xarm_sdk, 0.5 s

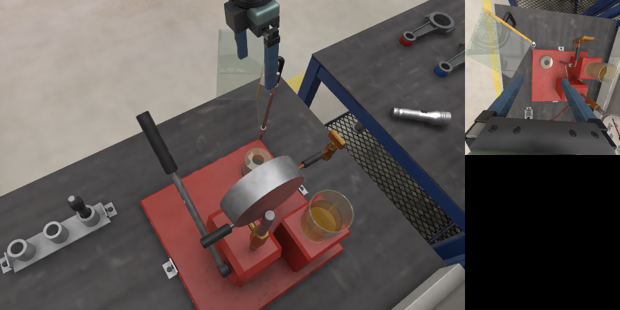R 460 19 358, 12 11 -99, 99 -4 11, 80. Camera 777 -267 798, -37 31 -88, 54 84 7
arm.set_servo_cartesian([459.9, 19.0, 358.0, 173.5, -6.7, 88.5])
arm.set_gripper_position(850)

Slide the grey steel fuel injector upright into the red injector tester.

arm.set_servo_cartesian([402.1, -33.2, 341.3, 169.6, -23.2, 79.5])
